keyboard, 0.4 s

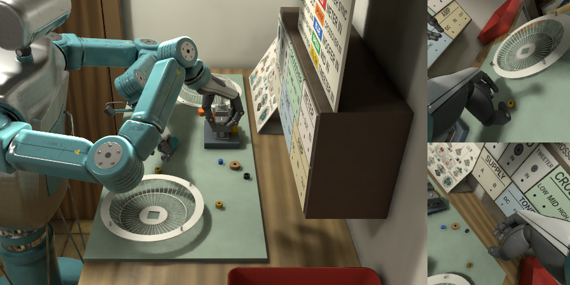R 24 624 1052, 0 100 0, 97 0 23, 24, tips 15 28 124, 24 66 125, 6 66 126. L -150 809 1163, 1 100 0, -77 0 63, 16, tips 17 -25 106, 17 -69 108, 6 -43 74. Base. Camera 1671, 0 54 84, 100 -1 0

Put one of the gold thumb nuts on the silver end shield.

L> f25 w1 j1
